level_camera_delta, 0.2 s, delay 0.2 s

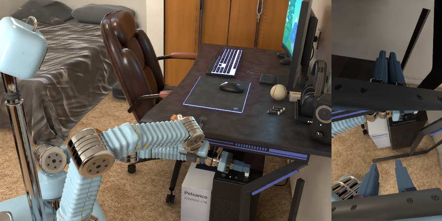R 114 738 1038, 17 82 54, 95 0 -31, 34. L 364 957 1267, 94 14 -31, -32 0 -95, 7. Camera 1473, 0 47 88, 100 0 0

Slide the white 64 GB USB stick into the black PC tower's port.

R500500500500500500500 L499501500500500500493
